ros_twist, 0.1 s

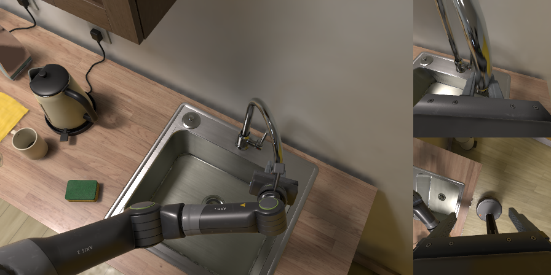R 595 92 1481, 0 0 -100, 0 -100 0, 110. L 628 599 1133, 16 79 -59, 98 -20 0, 23. Camera 464 247 2039, -3 42 -91, 100 8 1

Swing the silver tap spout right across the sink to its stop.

right_twist: {linear: {x: 0.003, y: 0.000, z: 0.000}, angular: {x: 0.00, y: 0.00, z: 0.00}}
right_gripper: {position: 0.110}
left_twist: {linear: {x: 0.109, y: 0.059, z: 0.000}, angular: {x: 0.06, y: -0.03, z: 0.01}}
left_gripper: {position: 0.000}
